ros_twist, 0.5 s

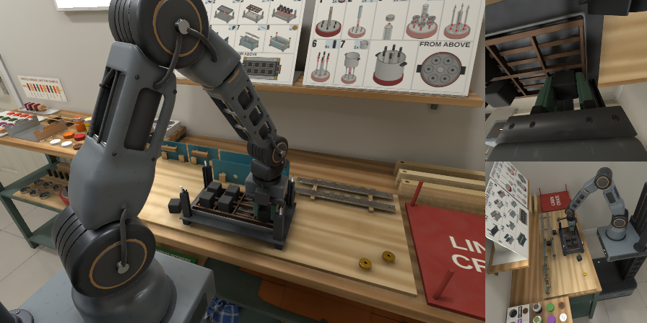R 392 -152 86, 0 0 -100, 2 -100 0, 33. Base. Camera -120 -298 560, 79 32 -52, 36 -93 -3

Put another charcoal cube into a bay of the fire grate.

twist: {linear: {x: 0.000, y: 0.000, z: 0.002}, angular: {x: 0.00, y: 0.00, z: 0.00}}
gripper: {position: 0.050}
cmd_vel: {linear: {x: 0.000, y: 0.000}, angular: {z: 0.000}}
